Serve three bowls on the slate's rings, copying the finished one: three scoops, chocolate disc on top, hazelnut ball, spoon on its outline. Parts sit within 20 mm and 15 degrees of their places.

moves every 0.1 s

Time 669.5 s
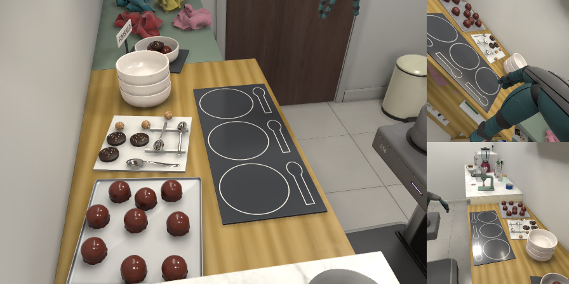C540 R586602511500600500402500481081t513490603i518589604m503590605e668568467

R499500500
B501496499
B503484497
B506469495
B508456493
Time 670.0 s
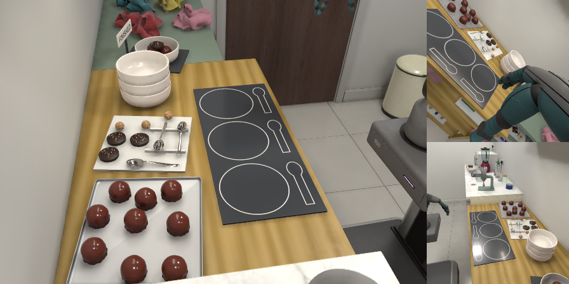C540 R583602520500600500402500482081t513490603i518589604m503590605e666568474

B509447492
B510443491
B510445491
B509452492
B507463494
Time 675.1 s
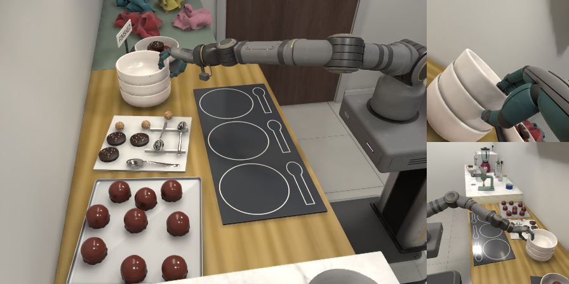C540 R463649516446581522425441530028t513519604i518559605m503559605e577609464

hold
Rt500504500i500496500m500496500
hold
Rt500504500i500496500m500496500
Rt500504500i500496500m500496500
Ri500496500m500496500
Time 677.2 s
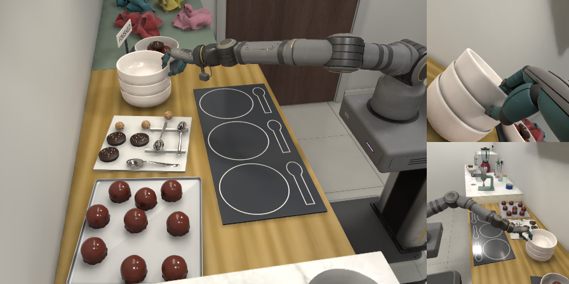C540 R463649516446581522425442530004t512527603i518543604m504546605e577609465

Rt502513496i499492497
R500500501500500501500
R500499500t502514496i498492497m500493497
hold
hold
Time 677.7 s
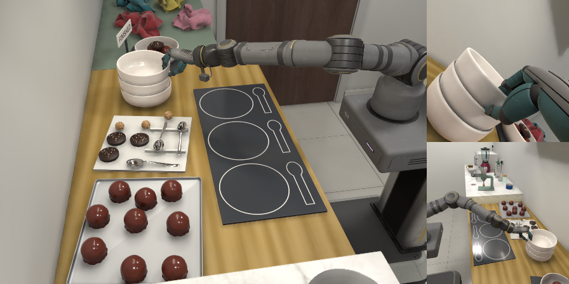C540 R463650516446581522425441530003t512527604i517542604m504544605e577610464

hold
R500498501
R500497501
R500496501
hold
Rt504515495i501492497
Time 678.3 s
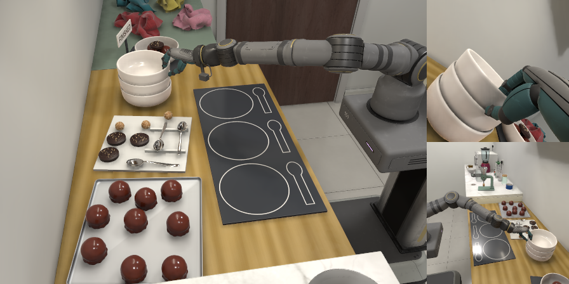C540 R463649516446581522425441530003t511527604i516541604m504544605e577609465

hold
hold
R500498501
R500491500
R501482500
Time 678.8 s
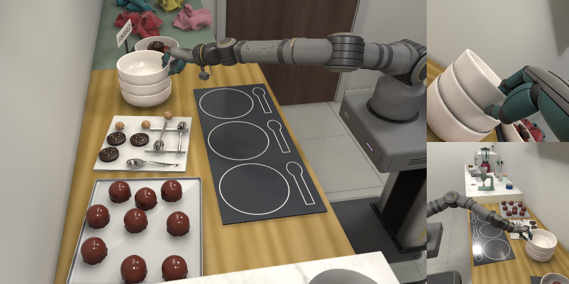C540 R463648516446581522425441530002t512527604i519541604m504543605e577609465

R506472497500502501500
R514466494500505501500m500496499
R526467487500511501500
R538474481500517501500
R546484477500521501500t506515495m500494497
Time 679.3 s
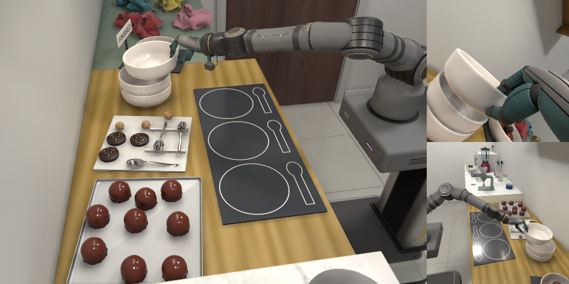C540 R472637512449581529429441539003t510527604i519541604m504545606e584597461

R550491475500523501500
R552497475500523501500
R552501475500523500500
R552503475500523500500
R552505476501524500500
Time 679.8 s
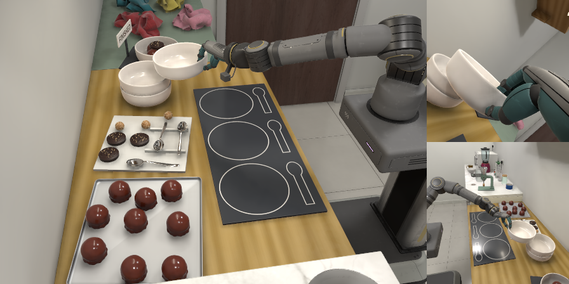C540 R491636503459581542443442558003t511527604i519541604m504544606e599592448

R551509476501524501500e525494486
R549514477501524501500e519497490
R545522478500523501500t507516495e511501492
R540529481501522500500e502506494
R531535485501519500500
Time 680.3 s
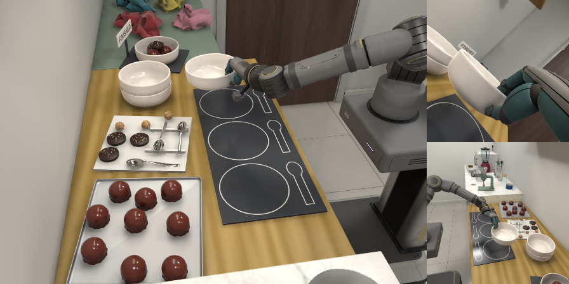C540 R512645493476581553467441574003t512527604i519541604m504544606e606591444

R522539490501514500500
R514540495501509500500e487516496
R508538497
R503533499
R501528500
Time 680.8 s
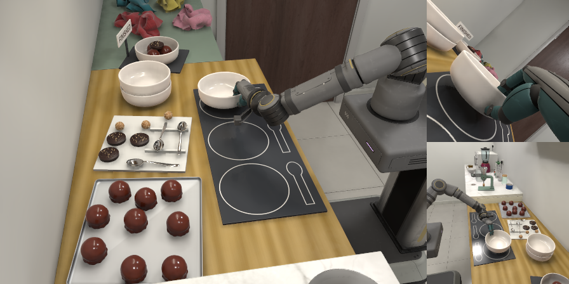C540 R517661490482581556475441577003t513527604i519541604m504543606e602597442

R500522501
R500515501
R500509500
Rt506516494i498492496
hold
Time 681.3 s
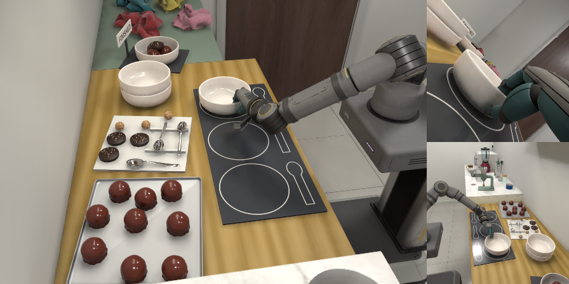C540 R517666490482581556475441577002t513528604i518541604m504543606e600600441

hold
R500501501t503508498i500496499m500497499
Rt500499500i501500500m500499500
Ri501500500m500501500
Rt500498500i500501499m500501499
Rt501498500i500502499m500502499
R500500501t501497500i500503500m500503500
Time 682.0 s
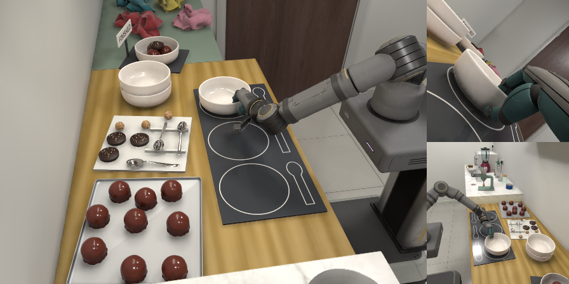C540 R517666490482581556475441577007t513525604i518544604m504546606e600601441

Rt500491500i500512501m500513499
Ri500513501m500514499
Rt500495501i500511501m500510500
Rt500500501
Rt500502500i499503500
Rt500502500
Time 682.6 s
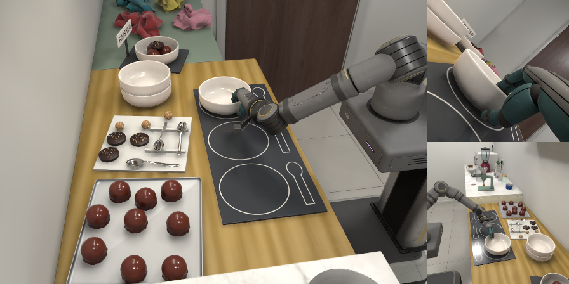C540 R517666491482581556475441576027t513519605i518558605m504559606e600601441

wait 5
R500501501
hold
hold
hold
hold
R500492500
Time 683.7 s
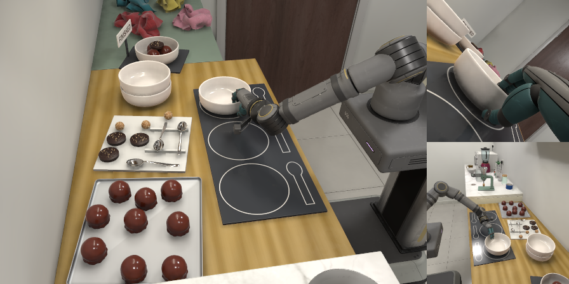C540 R517666491482581556475441576026t513520605i517558605m504559606e600601441

R500484499
R499471499e508485504
R495462499500499500500e508482506
R483457503500495500500e505481510
R470457508500490500500t500499500i500501501m500501500e498484513
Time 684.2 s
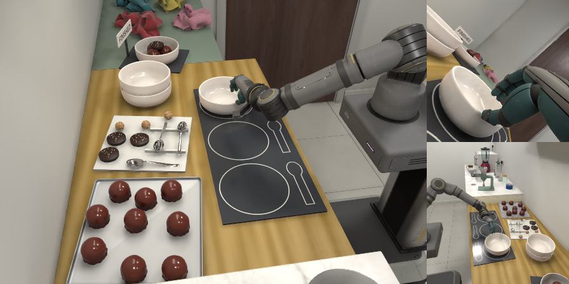C540 R515655490481581556474441576026t513520605i517558605m504559606e602595443

R456466515500486500500e488491515
R447476519500484500500i500501500e480500516
R441487522500483500500e472507517
R438494523500483500500e468513519
R438499524500482500500
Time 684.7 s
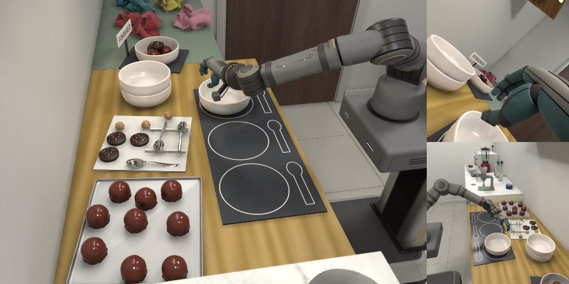C540 R491645498469581550456441568028t513519605i517560605m504560606e594595450

R438501524500482501500
R439501523500482501500
R442502522500483501500
R451501519499486500500
R462501516499489500500
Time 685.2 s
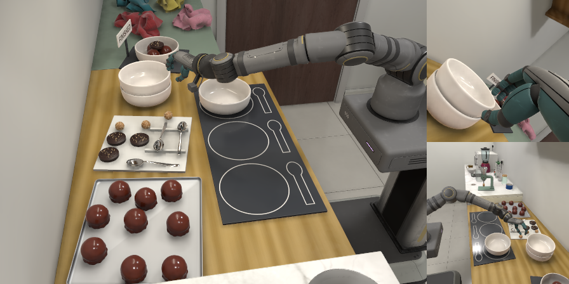C540 R468646507459581542442441557028t513519605i517560605m504560606e580602463

R476500510
R488501505500496501500
hold
R499500501
hold
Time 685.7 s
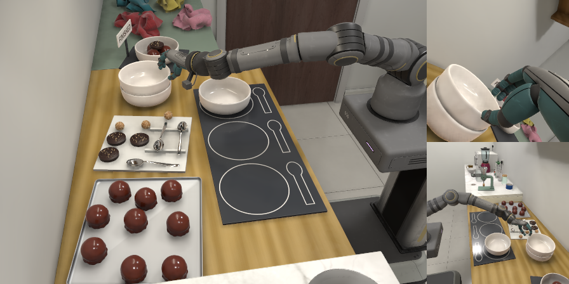C540 R463646508456580540440441554028t513519605i517560605m504560606e577605467

hold
R500509501499499500500
R499518502e497512496
R498527503
R497530503
R496527503
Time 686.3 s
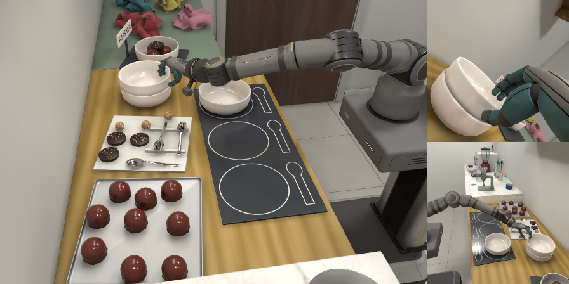C540 R463653509456581539440441554028t513519605i517560605m504560606e576609466

R495521504
R496513503
R498506502
hold
Rt500503500i500498500m500496500
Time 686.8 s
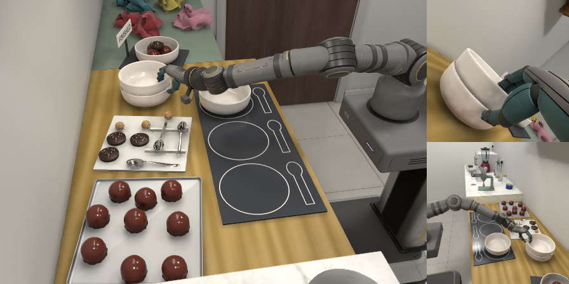C540 R461659510456581539440441554028t513519605i517560605m504560606e574614468

Rt500506500i500495500m500494500
hold
Rt500505500i500495500m500494500
Rt500504500i500495500m500494500
Rt500504500i500495500m500494500
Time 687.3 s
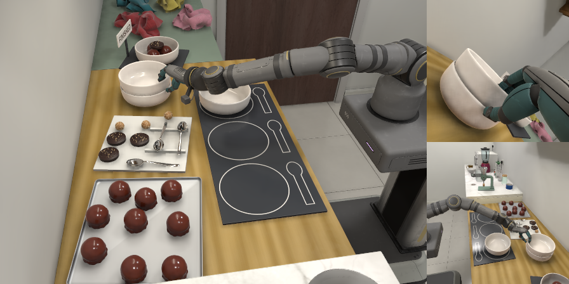C540 R461659510456581539440441554016t513525605i517554605m504553606e574614468

Rt500499500i500495500m500494500
Rt500499500i500495500m500499499
Ri500495500m500499499
Ri500495500
Rt500504499i500499499m500497499
